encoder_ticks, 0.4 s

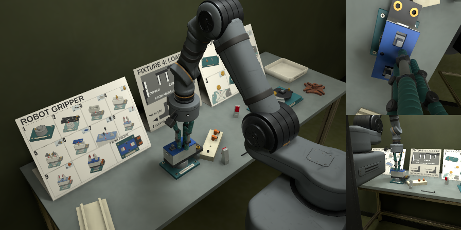R joints -10 12 35 121 -8 27 21, 536 11 120, 1 -1 -100, -49 -87 0, 16. Torso joints 872. Base. Camera -95 592 884, 61 -52 -59, -65 -76 -1
1939,2184,2445,3428,1961,2355,2284,16,872,0,0,2048

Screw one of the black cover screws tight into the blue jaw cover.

2030,2049,2443,3434,1966,2355,1733,16,872,0,0,2048
